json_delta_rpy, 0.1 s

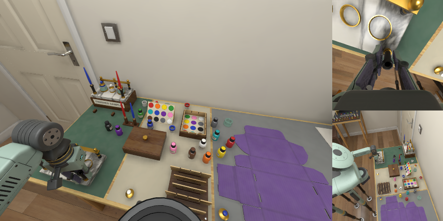R 466 269 49, 0 0 -100, 3 -100 0, 24. Base. Camera 239 -9 551, 73 -8 -68, -11 -99 0

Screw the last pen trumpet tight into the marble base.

{"arm": {"position": {"x": 0.1, "y": 0.0, "z": 0.9}, "rotation": {"roll": 0.0, "pitch": 0.0, "yaw": 11.8}}}
